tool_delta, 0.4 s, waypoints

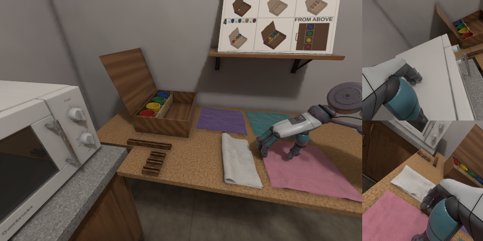R 358 385 394, 0 100 3, -98 -1 20, 65, tips 21 15 153, 30 101 155, 6 101 155. L -486 112 152, 0 100 0, 20 0 -98, 119, tips 21 14 152, 30 -130 154, 6 -130 154. Base. Head -12 31. Camera 1325, 0 52 85, 100 0 0

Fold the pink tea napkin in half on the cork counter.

R501495504501500500501t500501500i500500500m500500500 L500500500 B501501500 E503504
